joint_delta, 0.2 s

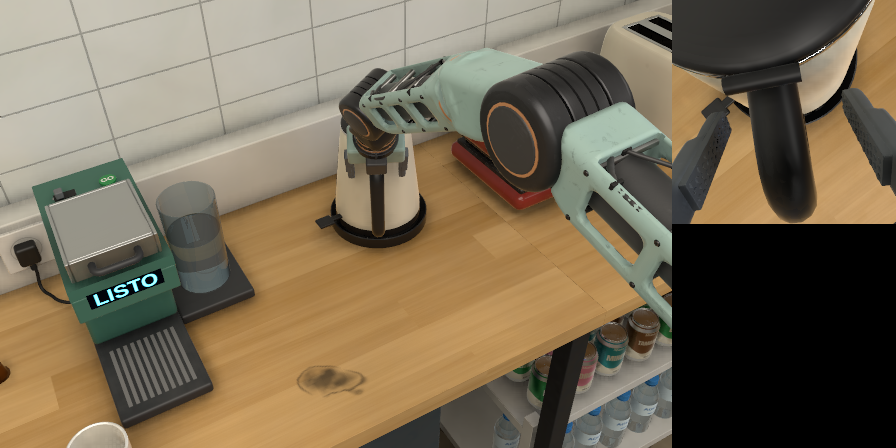R joints -47 70 -3 51 -22 35 46, 656 561 165, 48 14 -86, 28 -96 0, 73. Torso joints 353. Camera -291 286 893, 71 27 -65, 30 -95 -6

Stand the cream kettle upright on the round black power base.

R485423496598487485525507
